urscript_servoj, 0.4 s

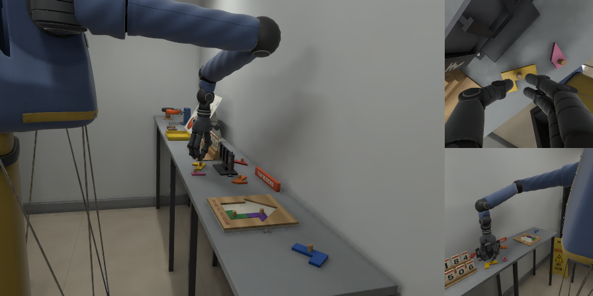R joints 87 15 -109 105 -70 -5 -31, 634 62 910, -5 3 -100, -87 -49 2, 21, tips 0 -22 176, 15 21 178, -15 20 178. Torso joints 837. Base. Camera -12 -1251 1321, 49 84 -25, 87 -49 5
servoj([1.5270, 0.2699, -1.8967, 1.8261, -1.2267, -0.0831, -0.5413])
rq_move(220)
set_thumb([0.000, -0.022, 0.176])
set_index([0.015, 0.021, 0.178])
set_middle([-0.015, 0.020, 0.178])
set_torso([0.837])
set_base([0.000, 0.000, 0.0000])

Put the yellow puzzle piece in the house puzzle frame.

servoj([1.4963, 0.2672, -1.9132, 1.8090, -1.2059, -0.1146, -0.5567])
rq_move(221)
set_thumb([0.000, -0.022, 0.177])
set_base([0.000, 0.000, 0.0002])
